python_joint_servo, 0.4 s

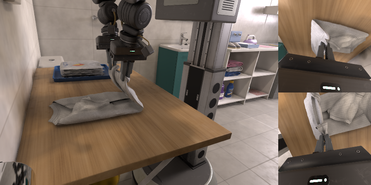R joints 85 12 -106 106 -60 -12 98, 440 -12 136, 4 26 -97, 99 -11 1, 7. L joints 84 30 -103 109 -62 -6 70, 457 131 137, -2 -26 -97, 99 -11 1, 6. Torso joints 826. Base. Camera 734 653 318, -50 -78 -37, -85 52 5
right.servo_j([1.490, 0.209, -1.845, 1.857, -1.052, -0.202, 1.704])
right.gripper.move(0.007)
left.servo_j([1.462, 0.526, -1.794, 1.908, -1.083, -0.100, 1.221])
left.gripper.move(0.006)
torso.move(0.826)
base.move(0.000, 0.000, 0.000)

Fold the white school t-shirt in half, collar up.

right.servo_j([1.492, 0.212, -1.842, 1.880, -1.055, -0.212, 1.722])
left.servo_j([1.467, 0.527, -1.792, 1.931, -1.091, -0.106, 1.242])
left.gripper.move(0.007)
base.move(0.061, 0.000, 0.002)
